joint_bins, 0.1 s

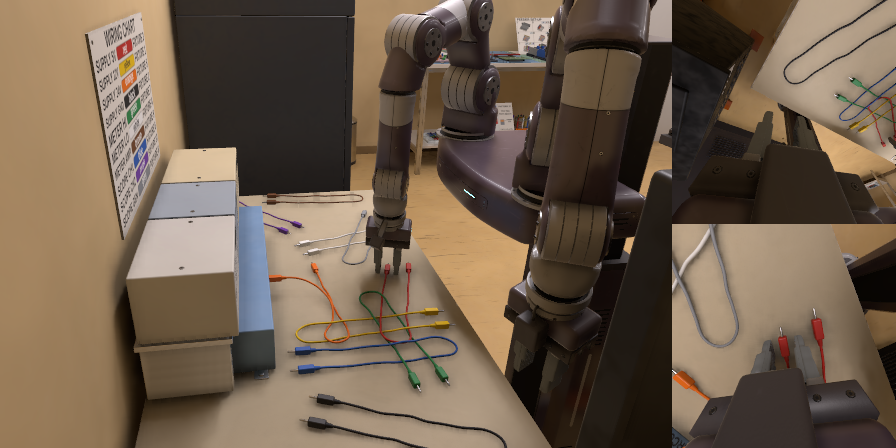R joints -35 20 72 87 -29 12 173, 256 -80 815, -7 -17 -98, -94 34 1, 30. L joints 61 22 29 107 -1 34 -37, 200 446 956, -10 -18 -98, 41 -90 12, 32. Torso joints 770. Base. Camera 551 933 1415, -15 -89 -43, -99 16 1

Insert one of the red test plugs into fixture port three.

128 129 127 128 129 128 127 0 128 128 128 128 128 128 128 86 128 128 128 128
